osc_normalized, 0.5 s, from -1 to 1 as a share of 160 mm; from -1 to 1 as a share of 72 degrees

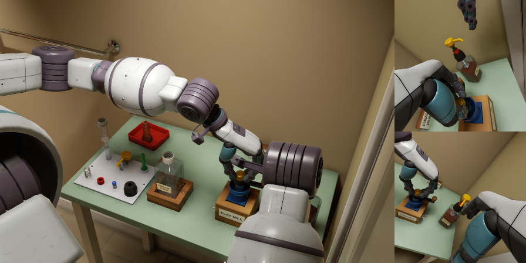R 484 -478 255, 0 0 -100, 100 0 0, 119, tips 21 -14 152, 30 130 154, 6 130 155. L 597 -295 165, 0 1 -100, -55 83 1, 17, tips 24 -40 152, 33 -76 153, 9 -80 154. Camera -100 -635 918, 65 44 -62, 57 -82 0

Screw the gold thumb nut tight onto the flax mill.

[0.001, 0.001, 0.000, 0.000, 0.000, 0.000, -1.00, 0.000, 0.000, 0.000, 0.000, 0.000, 0.000, 0.000, 0.000, 0.000, 0.011, 0.007, 0.004, -0.002, 0.001, -0.519, 0.96, -0.007, 0.011, 0.006, 0.001, -0.005, -0.001, 0.000, 0.004, -0.001]
